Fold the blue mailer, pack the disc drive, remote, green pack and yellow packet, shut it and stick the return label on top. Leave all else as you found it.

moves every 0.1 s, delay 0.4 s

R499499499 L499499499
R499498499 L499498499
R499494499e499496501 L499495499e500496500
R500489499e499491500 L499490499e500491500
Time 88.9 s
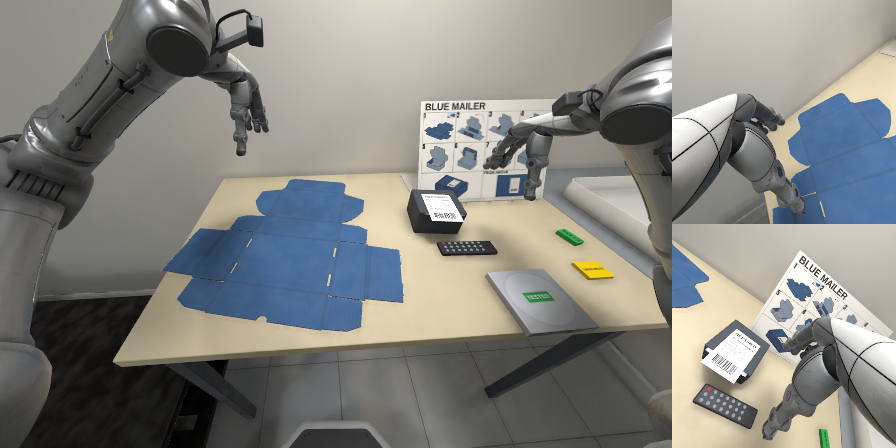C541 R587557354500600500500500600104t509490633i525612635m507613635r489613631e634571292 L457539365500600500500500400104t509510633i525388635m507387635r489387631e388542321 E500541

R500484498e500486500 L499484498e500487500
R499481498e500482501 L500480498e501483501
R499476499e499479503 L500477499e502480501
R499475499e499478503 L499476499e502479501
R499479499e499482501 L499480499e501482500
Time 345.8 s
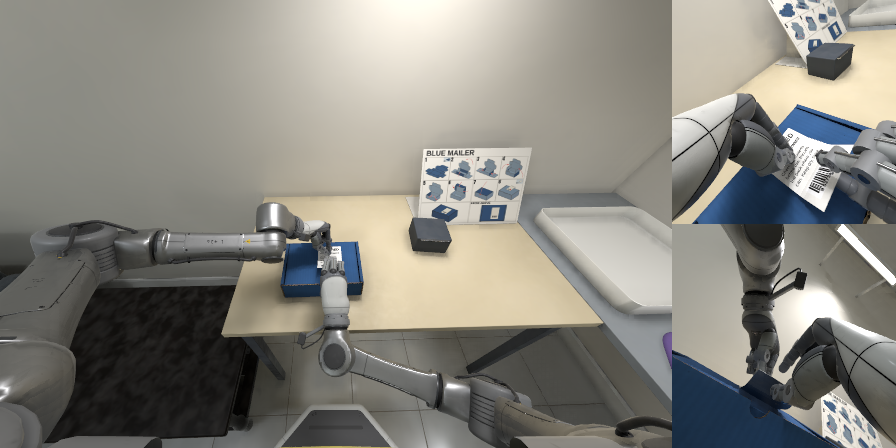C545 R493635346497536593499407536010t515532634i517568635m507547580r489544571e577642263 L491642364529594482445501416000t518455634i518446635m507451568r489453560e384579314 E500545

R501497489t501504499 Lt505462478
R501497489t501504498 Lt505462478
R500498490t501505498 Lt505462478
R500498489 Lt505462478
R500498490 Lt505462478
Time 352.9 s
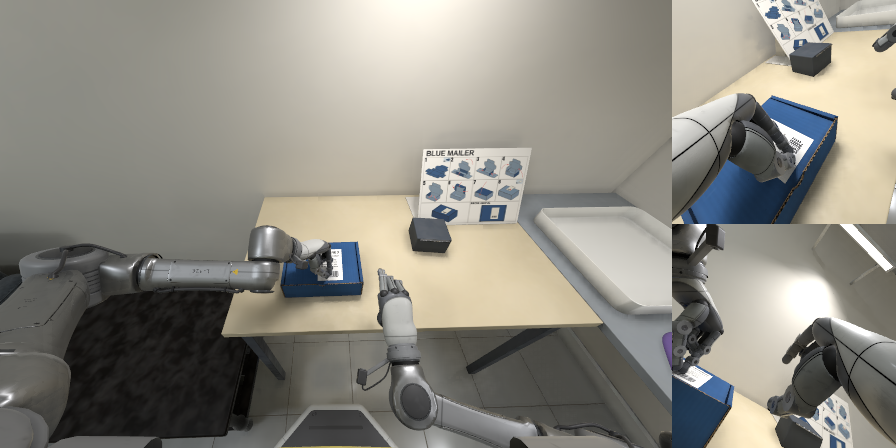C545 R526626324498547588498412547035t513516634i516586635m507547580r489544571e611631242 L492643345529594482445501416000t517458633i519446635m507451565r489453558e379587306 E500545

Lt508463480i508537477
Lm500500498
Li508537476m500500499
Li509538476
hold
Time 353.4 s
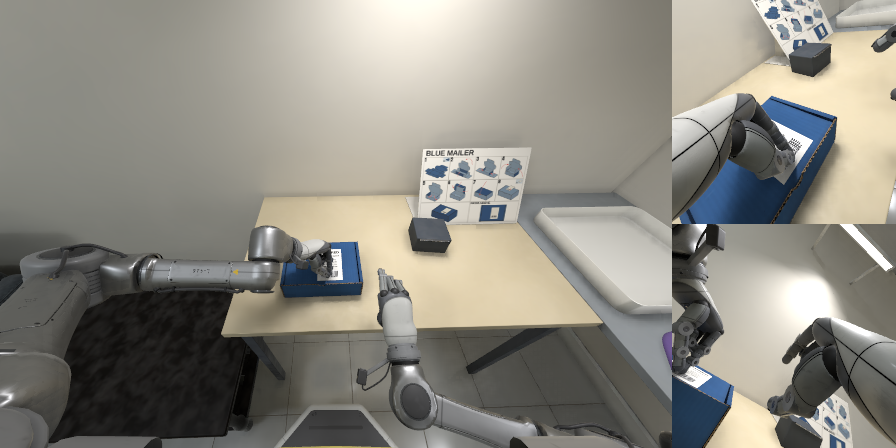C545 R526626324497547588499412547035t513516634i516586635m507547580r489544571e611631242 L492643345529594482445501416000t518455632i518447635m507451569r489454561e379587306 E500545

Lt506469484i507532481m500499498r500499498
Lt505477489i506524487m500499497
Lt503485493i504516493r500499498
Lt501494497i502507498m500499497r500499498
Lt500501499i501499501m500500499
Lt501496498i502503499m500501503r500501502
Lt504480492i504519491m500502506r500502504
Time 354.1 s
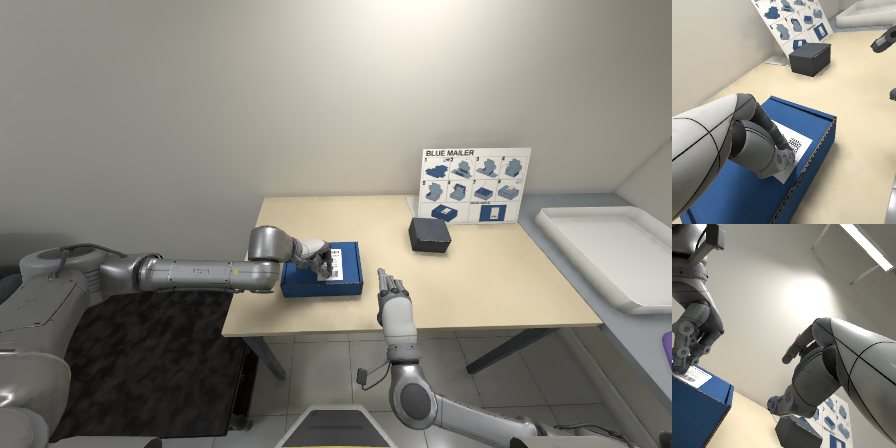C545 R526626325497547588499412547035t513516634i516586635m507547580r489544571e611631242 L492643345529594482445501416000t518455633i518446635m507450566r489453559e379587306 E500545

Lt507466483i506533480
Lt508462480i508536476m500500502r500500501
Lt508462480m500500499
hold
Lt508462479
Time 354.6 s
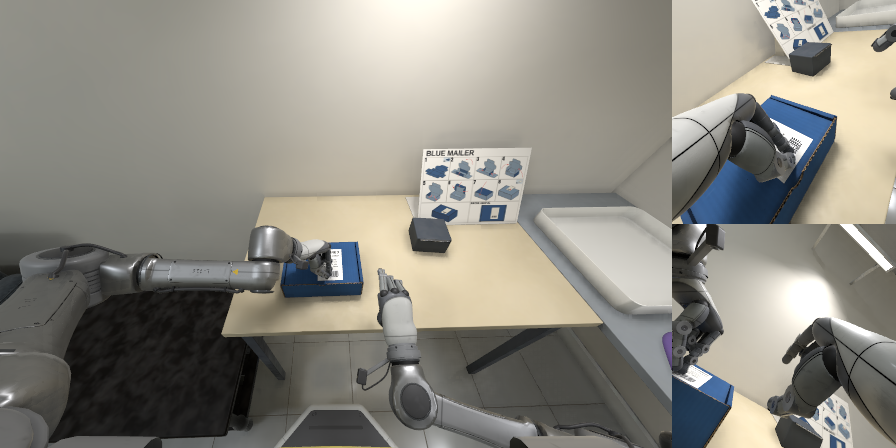C545 R526626325498547588499412547035t513516634i516586635m507547580r489544571e611631242 L492643345529594482445501416000t517458632i519447635m507451567r489454560e379587306 E500545

L500497499r500500499
L498488498t507464481i508537476
L490481495t503472487i506528484m500500501r500500501e489481500
L479480490t499499498i501500498m500501506r500501506e481476493
R499499498 L469480487t496524502i498471502m499499508r500503508e473475483
L462480484t495531502i498471501m499501510r500501506
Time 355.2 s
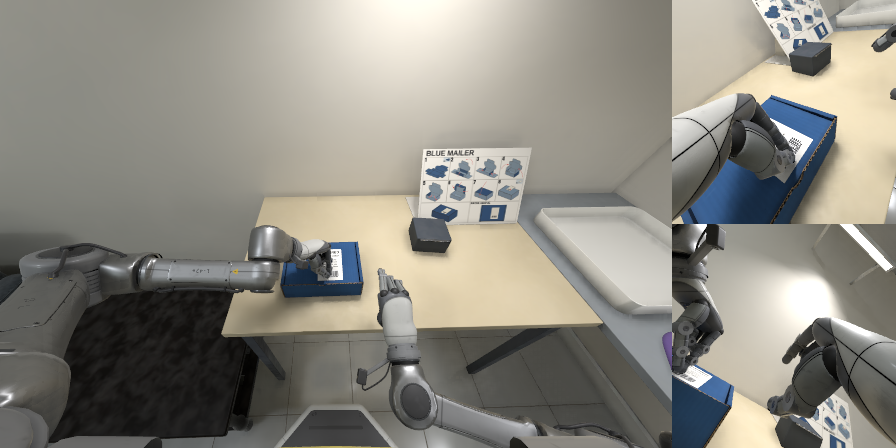C545 R526626324498547588499412547035t513516634i516586635m507547580r489544571e611631242 L492642345529594482446500416000t518455633i518446635m507452568r489454561e379586306 E500545

L460481484t496525501i498474500r500501505
L460481484r500500504
L460481483
L460481483t500501500
L466483486
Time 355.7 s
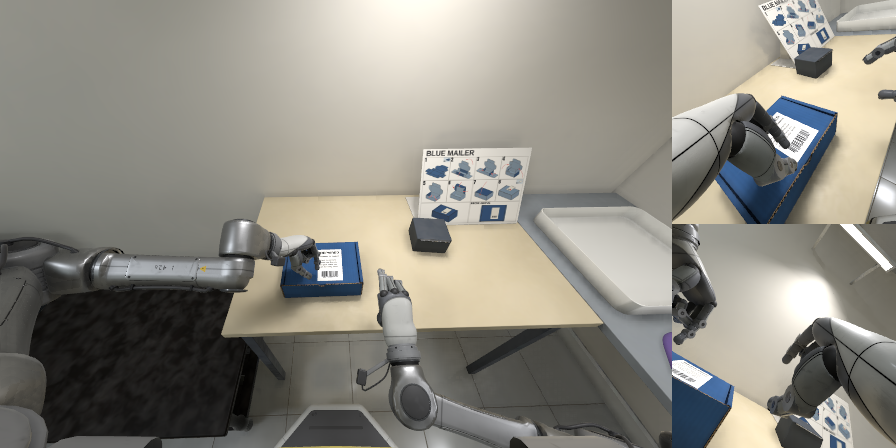C545 R526626324497547588499412547035t513516634i516586635m507547580r489544571e611631242 L481633340529594482446501416008t516466634i518432636m507452575r489456567e366575299 E500545

L474487489e487465478
L478490491e495456487
L481491493e499448493
L489493495e501466497
hold
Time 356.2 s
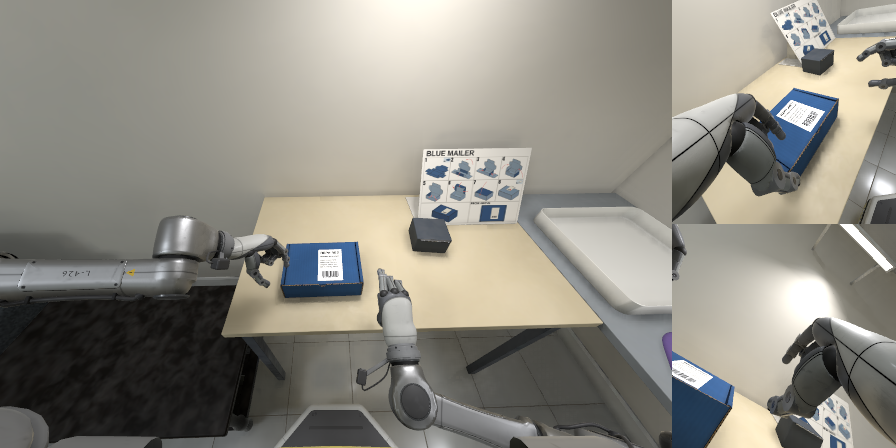C545 R526626324497547588498412547035t513516634i516586635m507547580r489544571e611631242 L458623332529594482446501416034t513484634i516414635m506453580r489456572e352556281 E500545

hold
hold
hold
hold
hold
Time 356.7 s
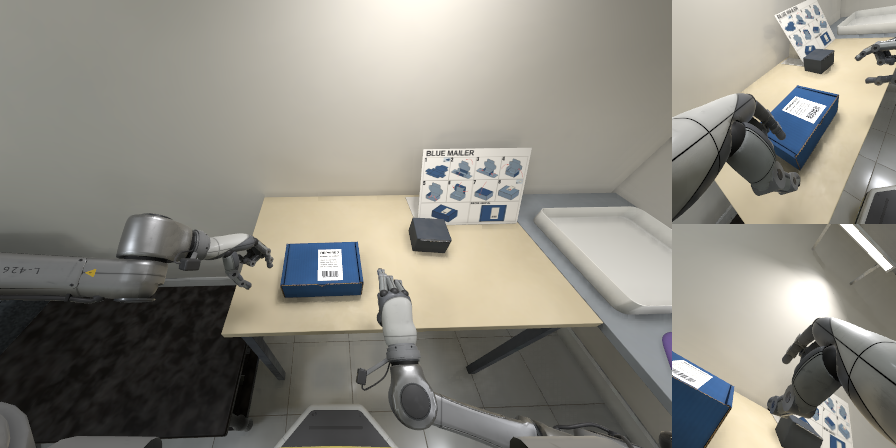C545 R526626324498547588499412547035t513516634i516586635m507547580r489544571e611631242 L450619329529594482446501416034t513484634i516414635m506453580r489456572e350538276 E500545

hold
hold
hold
hold
hold
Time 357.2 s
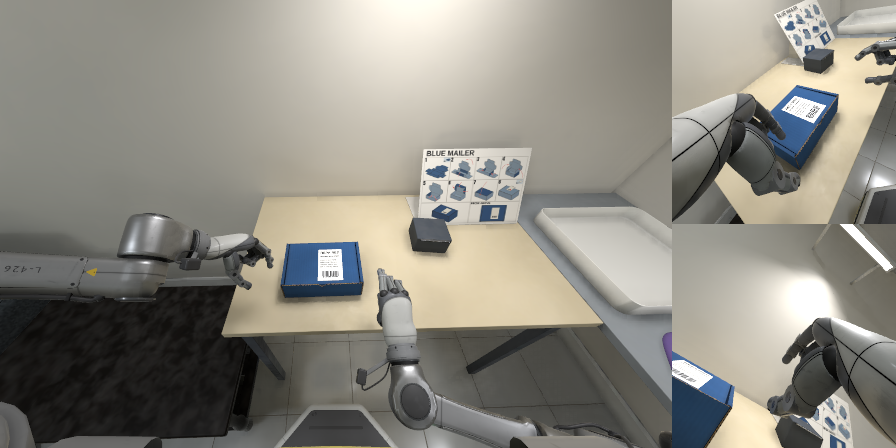C545 R526626324498547588498412547035t513516634i516586635m507547580r489544571e611631242 L450619329529594482446500416034t513484634i516414635m506453580r489456572e350538277 E500545

hold
hold
hold
hold
hold
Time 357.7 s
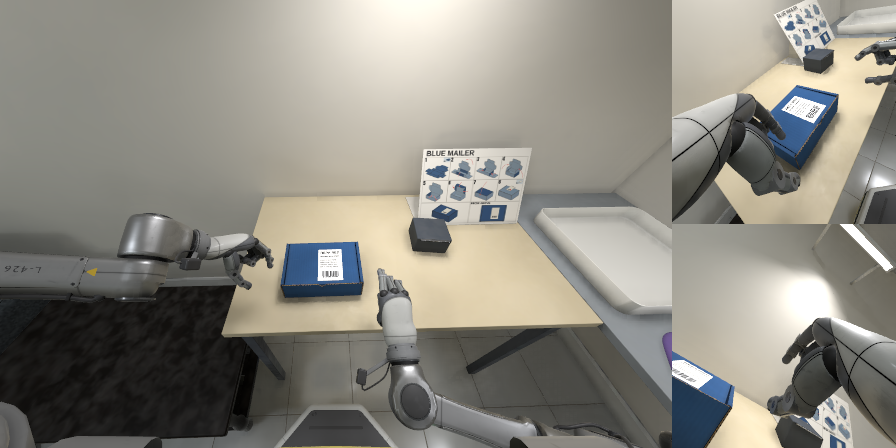C545 R526626324498547588498412547035t513516634i516586635m507547580r489544571e611631242 L450619329529594482446500416034t513484634i516414635m506453580r489456572e350538277 E500545

done
